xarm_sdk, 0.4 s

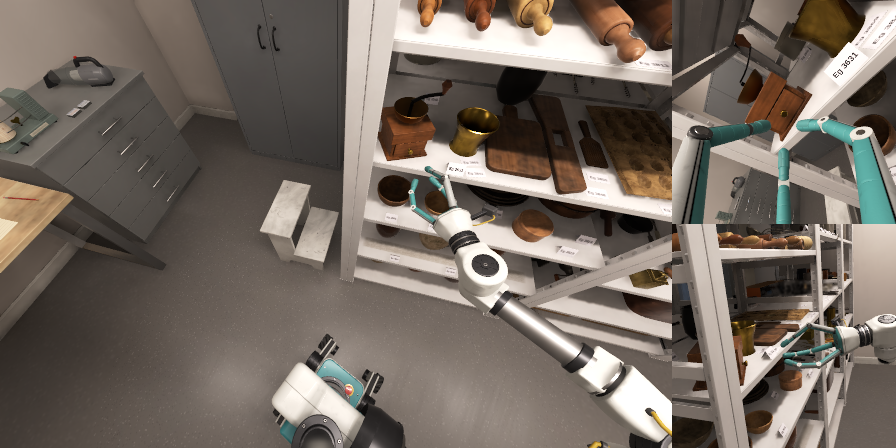R 632 105 49, 69 72 -12, -8 -9 -99, 39, tips 0 -26 199, 22 13 199, -22 12 199. Base. Camera 120 32 578, 41 30 -86, 59 -81 -1
arm.set_servo_cartesian([632.4, 104.8, 49.3, -97.1, -0.1, -43.7])
arm.set_gripper_position(188)
arm.move_thumb(0.0, -26.3, 199.3)
arm.move_index(22.4, 12.6, 199.2)
arm.move_middle(-21.9, 12.5, 199.3)
base.move(0.0, 0.0, 0.0)

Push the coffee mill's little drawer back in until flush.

finish()
